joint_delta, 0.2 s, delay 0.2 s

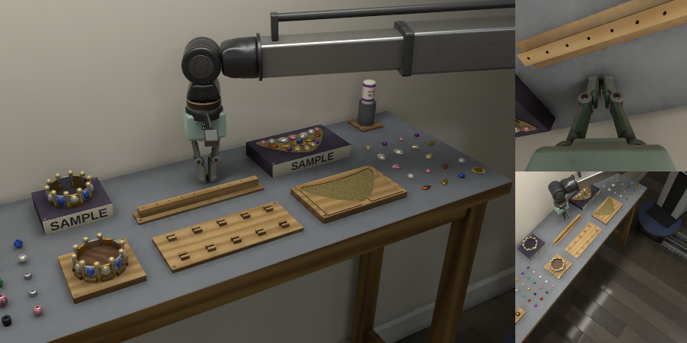R joints 14 87 227 227 1 -87 78, 939 -217 879, 1 1 -100, 100 -4 1, 7. Torso joints 662. Base. Camera 1119 754 1447, -24 -83 -50, -96 28 0

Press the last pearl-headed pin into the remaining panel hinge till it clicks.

R499510500500716570512493 B500500500
